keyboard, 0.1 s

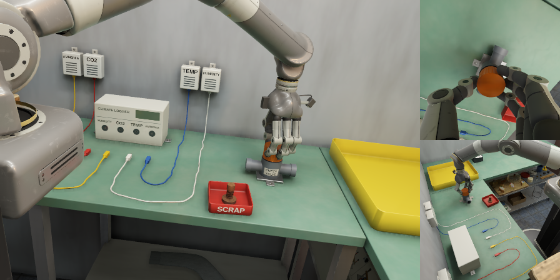R 234 408 934, 0 100 0, 27 0 -96, 51, tips 0 -36 175, 30 22 176, 0 39 178, -30 24 177. Base. Camera 507, 4 40 92, 99 -10 0

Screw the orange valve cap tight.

> e12 x15
